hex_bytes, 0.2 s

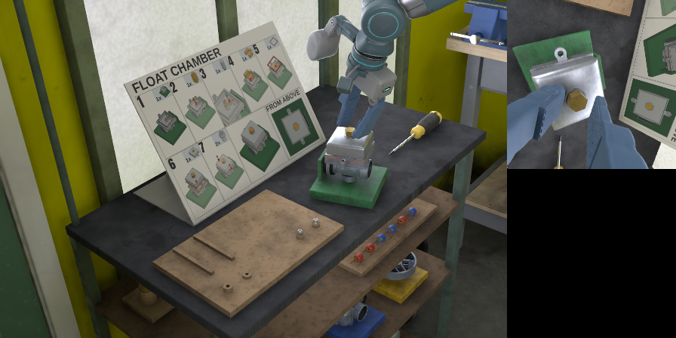R 144 590 1128, -20 94 27, -57 -34 75, 30. Base. Camera 745, -3 52 85, 100 7 0

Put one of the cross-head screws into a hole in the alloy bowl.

7FA82D7B1800800800AA5800800800
